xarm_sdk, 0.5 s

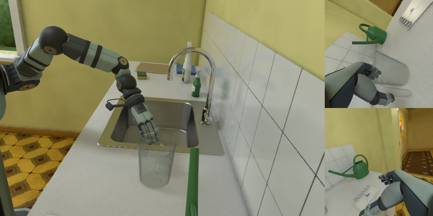R 465 -67 1218, 45 74 -50, 85 -53 -3, 81, tips 13 -10 103, 18 89 104, 3 90 105, -11 90 102. L 594 427 1026, 27 19 -95, -93 32 -20, 55, tips 14 -5 104, 18 -73 105, 4 -73 105, -10 -76 102. Camera 1163 -70 1487, -65 64 -42, 68 73 7
right.set_servo_cartesian([465.1, -66.6, 1218.3, -176.4, -59.9, 54.8])
right.set_gripper_position(850)
right.move_thumb(12.5, -10.3, 103.3)
right.move_index(17.8, 89.0, 104.3)
right.move_middle(3.3, 89.6, 105.3)
right.move_ring(-10.6, 89.9, 102.2)
left.set_servo_cartesian([594.4, 427.4, 1026.5, -168.1, 15.0, -105.7])
left.set_gripper_position(584)
left.move_thumb(13.9, -4.8, 104.4)
left.move_index(17.6, -72.7, 105.5)
left.move_middle(3.5, -72.9, 105.5)
left.move_ring(-10.1, -75.9, 101.7)

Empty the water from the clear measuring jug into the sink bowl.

right.set_servo_cartesian([465.0, -66.5, 1218.4, -176.5, -60.0, 54.9])
left.set_servo_cartesian([593.7, 427.5, 1062.7, -168.0, 15.0, -105.7])
left.set_gripper_position(772)
left.move_thumb(12.7, 3.6, 104.3)
left.move_index(17.6, -82.3, 105.4)
left.move_middle(3.5, -82.1, 105.5)
left.move_ring(-10.1, -85.6, 101.7)
